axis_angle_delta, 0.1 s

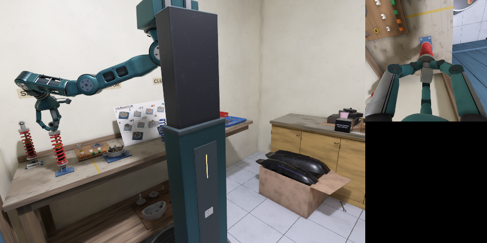R 447 452 1031, 0 0 -100, -77 64 0, 19, tips 0 -17 152, 15 9 152, -16 9 153. Base. Camera -648 431 1233, 79 -56 -25, -59 -80 -8

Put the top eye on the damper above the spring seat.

position: -0.2 0.1 0.5; rotation: -0.25 -0.30 0.92 4.6; gripper: 2.3; thumb: 0.0 -0.4 -0.1; index: 0.3 0.2 -0.1; middle: -0.3 0.2 -0.1
base: 0.0 0.0 0.0
